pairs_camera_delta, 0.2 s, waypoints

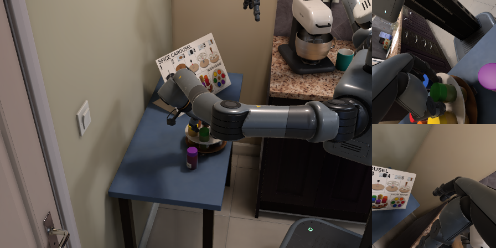R 245 -413 1647, 1 81 59, -16 -58 80, 96, tips 17 -13 122, 29 106 123, 6 107 125, -18 107 121. L 67 21 1603, 6 54 84, -99 -4 9, 24, tips 16 -19 123, 26 -73 125, 6 -44 66, -13 -41 59. Camera 1059, -1 -81 -59

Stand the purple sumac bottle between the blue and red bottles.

R: position x=+0 y=+0 z=+0 rotation rx=+0.0 ry=+0.2 rz=+0.0 | L: position x=+0 y=-1 z=+0 grip=+2 thumb thumb_x=+1 thumb_y=+2 thumb_z=+0 index index_x=+1 index_y=-1 index_z=+0 middle middle_x=+0 middle_y=+0 middle_z=+7 ring ring_x=+0 ring_y=+1 ring_z=+5
